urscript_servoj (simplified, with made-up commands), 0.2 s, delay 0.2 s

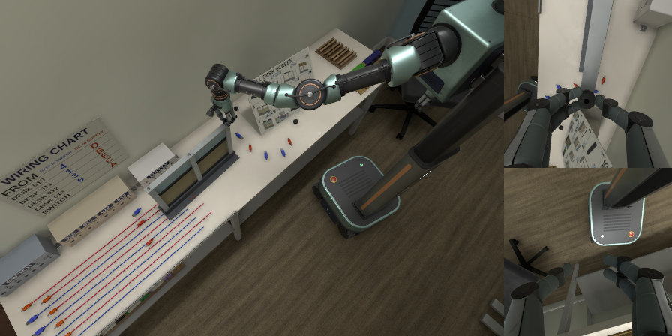R joints -49 9 120 9 -74 -85, 130 -256 84, -5 4 -100, 2 100 4, 45, tips 0 -31 145, 12 30 146, -12 30 146. L joints 29 61 41 49 -92 163, 389 744 305, -2 -1 -100, 91 42 -3, 17, tips 0 17 145, 12 -16 147, -12 -17 146. Torso joints 878. Base. Camera -274 971 1271, 39 -21 -90, -47 -88 0
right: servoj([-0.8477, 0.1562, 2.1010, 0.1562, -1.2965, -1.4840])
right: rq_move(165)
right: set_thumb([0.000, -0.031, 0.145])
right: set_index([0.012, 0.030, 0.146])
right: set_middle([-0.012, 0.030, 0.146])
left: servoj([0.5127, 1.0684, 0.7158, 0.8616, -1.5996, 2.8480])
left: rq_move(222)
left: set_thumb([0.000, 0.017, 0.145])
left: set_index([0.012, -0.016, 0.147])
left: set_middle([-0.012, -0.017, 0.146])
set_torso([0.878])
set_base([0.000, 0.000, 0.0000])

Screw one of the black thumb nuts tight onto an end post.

right: rq_move(164)
right: set_thumb([0.000, -0.032, 0.145])
right: set_index([0.012, 0.031, 0.146])
right: set_middle([-0.012, 0.031, 0.146])
left: servoj([0.5355, 1.0556, 0.6754, 0.8358, -1.5819, 2.8244])
left: rq_move(252)
left: set_thumb([0.000, 0.011, 0.143])
left: set_index([0.012, -0.011, 0.145])
left: set_middle([-0.012, -0.014, 0.145])
set_base([0.000, 0.000, -0.0001])
